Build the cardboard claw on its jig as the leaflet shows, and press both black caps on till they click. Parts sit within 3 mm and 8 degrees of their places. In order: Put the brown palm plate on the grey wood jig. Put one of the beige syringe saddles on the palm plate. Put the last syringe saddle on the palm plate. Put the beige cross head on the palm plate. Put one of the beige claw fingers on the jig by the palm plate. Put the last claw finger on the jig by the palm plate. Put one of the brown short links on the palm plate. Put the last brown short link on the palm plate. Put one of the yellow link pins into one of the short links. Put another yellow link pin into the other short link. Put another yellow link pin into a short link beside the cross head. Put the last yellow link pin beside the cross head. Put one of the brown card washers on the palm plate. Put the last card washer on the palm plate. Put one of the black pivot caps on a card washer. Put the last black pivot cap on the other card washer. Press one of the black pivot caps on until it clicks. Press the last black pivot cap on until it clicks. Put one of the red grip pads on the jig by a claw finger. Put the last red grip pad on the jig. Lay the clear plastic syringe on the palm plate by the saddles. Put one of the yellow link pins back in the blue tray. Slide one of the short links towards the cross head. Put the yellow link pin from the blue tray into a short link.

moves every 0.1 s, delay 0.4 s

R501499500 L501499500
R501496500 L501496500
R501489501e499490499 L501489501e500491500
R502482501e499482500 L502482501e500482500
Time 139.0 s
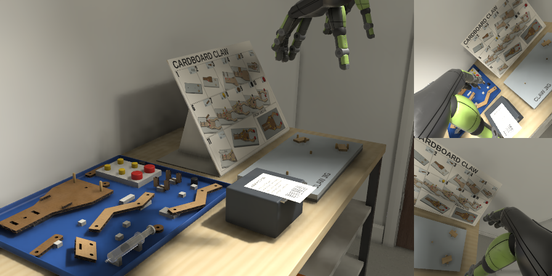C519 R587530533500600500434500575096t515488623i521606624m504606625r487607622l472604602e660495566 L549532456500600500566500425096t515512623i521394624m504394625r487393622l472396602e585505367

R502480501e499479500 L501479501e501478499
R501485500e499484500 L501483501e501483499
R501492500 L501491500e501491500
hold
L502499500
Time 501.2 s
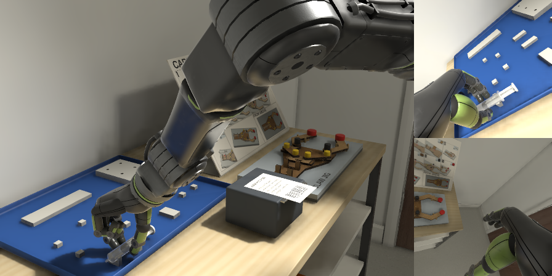C519 R634521511500600500471500596096t515488623i521606624m504606625r487607622l472604602e715492501 L466604419492600505585510449017t515469625i523437625m506438626r490460566l478461559e515508352

L501490500t501488496i499505497m499506497r500500497l501500497
L501488500i499505498r500500497
L501489501r500500497l501499498
L501493501m500505498r500500497l501500498
Lr500500497l500500498
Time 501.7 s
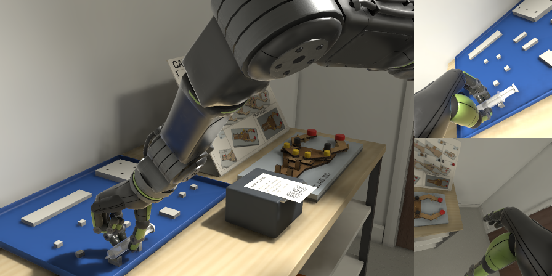C519 R634521511500600500471500596096t515488623i521606624m504606625r487607622l472604602e715492501 L466602419492600505585510449013t515467625i523440626m506439625r490460564l478461558e515506352

hold
Lr500499497l500500498
L501497500
L501487501l500499498
L502478505
L508480520r499499499l500499499
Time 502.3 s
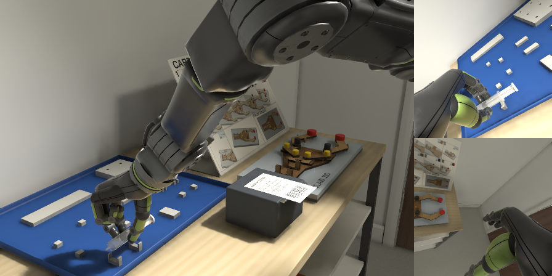C519 R634521511500600500471500596096t515488623i521606624m504606625r487607622l472604602e715492501 L466599419492600505585509449012t515467624i523439625m506440625r490460560l479460554e516503352

L513486535
L516491545500501499500
L518495549499501499500i499506498r500499499l500499499
L518498550
L519499550500500499500
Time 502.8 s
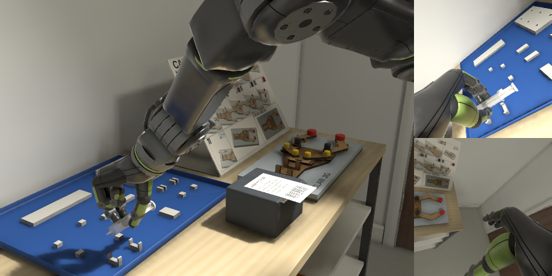C519 R634521511500600500471500596096t515488623i521606624m504606625r487607622l472604602e715492501 L467592422492600505585510449012t515467624i523439625m506440625r490459557l478459552e516499353

L520498549500500499500
L522498547
L526499545500501499500
L531499543
L535499538499500499500
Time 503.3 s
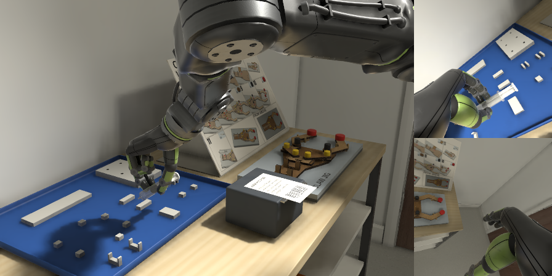C519 R634521511500600500471500596096t515488623i521606624m504606625r487607622l472604602e715492501 L477590449494600504585508448012t515467624i523440625m506440625r490458556l478458551e504507366

L539499534
L543498530
L546498525500500499500
L549498521e500517544
L550499517499501499500e503515546
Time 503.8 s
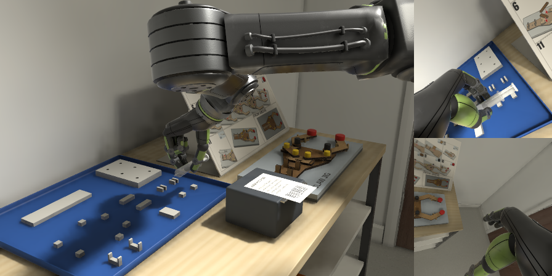C519 R634521512500600500471500596096t515488623i521606624m504606625r487607622l472604602e715492501 L492589473496600503585505448012t515467624i523440625m506440625r490458556l478458551e495520388

L550499516499501499500
L550500515499500498500
L547500514
L542501512
L535502510e515511535
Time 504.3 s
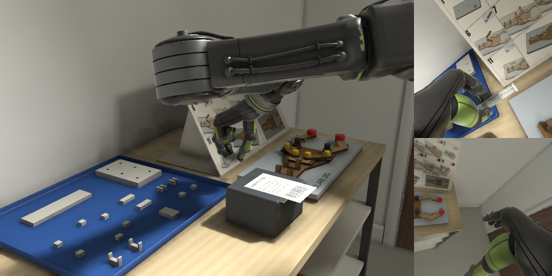C519 R634521512500600500471500596096t515488623i521606624m504606625r487607622l472604602e715492501 L518589487497600502585504447012t515467624i523440625m506440625r490458556l478458551e495531412

L527503508
L516505504
L507508501499501499500
L502505499
L500501499500500500500
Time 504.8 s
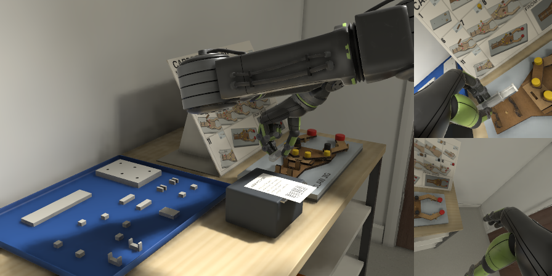C519 R634521512500600500471500596096t515488623i521606624m504606625r487607622l472604602e715492501 L542590494499600502585502447012t515467624i523440625m506440625r490458556l478458551e503540435

hold
hold
L500501499502500498500
L501503499504500497500
L501504498503500498500
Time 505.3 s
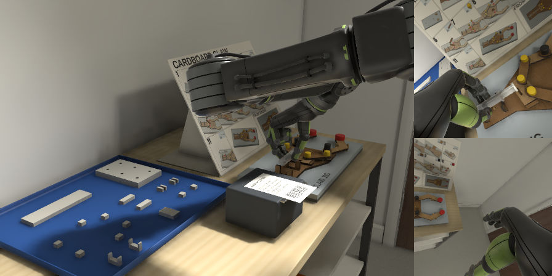C519 R634521512500600500471500596096t515488623i521606624m504606625r487607622l472604602e715492501 L546593495499600501585502447012t515467624i523440625m506440625r490458556l478458551e505542439

L501505498
L500506499501500500500
L500506499
L500506499
L500504499
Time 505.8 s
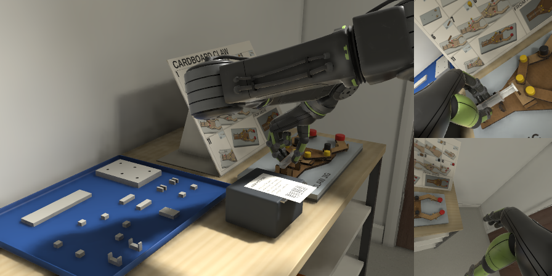C519 R634521512500600500471500596096t515488623i521606624m504606625r487607622l472604602e715492501 L547595495502600505585501447012t515467624i523440625m506440625r490458556l478458551e504543437

L501502500
L501501501
L500501500
L500500498
hold
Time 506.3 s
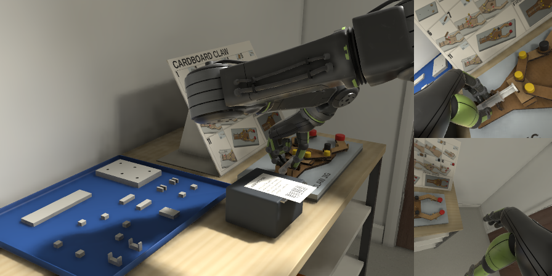C519 R634521512500600500471500596096t515488623i521606624m504606625r487607622l472604602e715492501 L547598495502600505585501447012t515467624i523440625m506440625r490458556l478458551e505545436

hold
hold
hold
hold
hold
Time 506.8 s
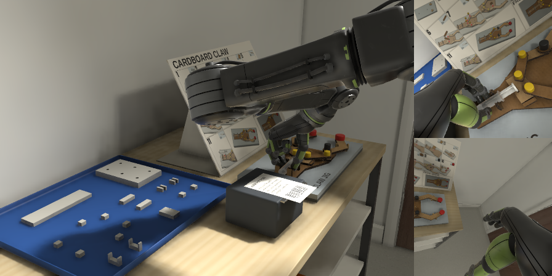C519 R634521512500600500471500596096t515488623i521606624m504606625r487607622l472604602e715492501 L547599495502600505585501447012t515467624i523440625m506440625r490458556l478458551e505545436

hold
L500500498
hold
hold
hold
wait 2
